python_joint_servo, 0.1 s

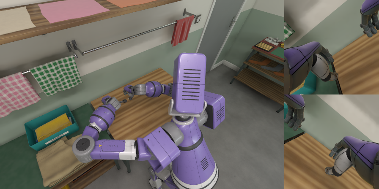R joints 89 14 -63 107 23 -98 63, 545 40 211, 17 1 -99, 98 7 17, 35, tips 15 22 124, 21 72 125, 4 72 125, -13 73 122. L joints 121 61 -100 121 46 -64 72, 544 200 212, 17 0 -99, -99 2 -17, 35, tips 15 -21 125, 21 -72 125, 4 -72 125, -12 -73 122. Torso joints 437. Base. Camera -86 395 1052, 52 -41 -75, -60 -80 2
right.servo_j([1.546, 0.251, -1.101, 1.866, 0.399, -1.714, 1.107])
right.gripper.move(0.035)
right.move_thumb(0.015, 0.022, 0.124)
right.move_index(0.021, 0.072, 0.125)
right.move_middle(0.004, 0.072, 0.125)
right.move_ring(-0.013, 0.073, 0.122)
left.servo_j([2.117, 1.060, -1.746, 2.114, 0.802, -1.118, 1.251])
left.gripper.move(0.035)
left.move_thumb(0.015, -0.021, 0.125)
left.move_index(0.021, -0.072, 0.125)
left.move_middle(0.004, -0.072, 0.125)
left.move_ring(-0.012, -0.073, 0.122)
torso.move(0.437)
base.move(0.000, 0.000, 0.000)

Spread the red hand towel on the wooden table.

right.servo_j([1.545, 0.254, -1.100, 1.869, 0.400, -1.713, 1.107])
right.move_middle(0.004, 0.072, 0.126)
left.servo_j([2.118, 1.057, -1.746, 2.114, 0.801, -1.121, 1.253])
left.move_thumb(0.015, -0.022, 0.124)
base.move(0.000, -0.021, 0.000)
